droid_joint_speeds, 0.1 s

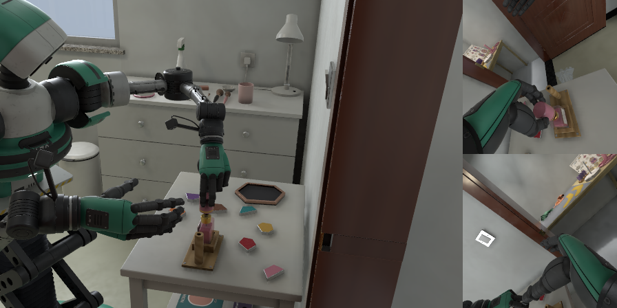R joints 37 20 -2 111 68 -59 62, 583 -93 301, 10 99 -8, 99 -10 -5, 96, tips 15 -12 123, 21 106 124, 4 106 125, -13 107 122, -28 104 102. L joints 100 64 -87 108 97 -56 -10, 525 174 147, -1 -1 -100, -62 78 0, 27, tips 15 -27 124, 25 -69 125, 5 -69 125, -10 -43 56, -22 -42 51. Torso joints 196. Camera 1058 -648 708, -45 79 -41, 86 51 4

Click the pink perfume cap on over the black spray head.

[0.00, 0.00, 0.00, 0.01, 0.00, 0.00, 0.00, 0.00, 0.000, 0.000, 0.000, 0.000, 0.000, 0.000, 0.000, 0.000, 0.000, 0.000, 0.000, 0.000, 0.000, 0.000, 0.000, -0.07, 0.02, -0.02, 0.04, -0.06, 0.07, 0.01, 0.87, 0.000, 0.000, 0.000, 0.000, 0.000, 0.000, 0.000, 0.000, 0.000, 0.000, 0.000, 0.000, 0.000, 0.000, 0.000, 0.000]
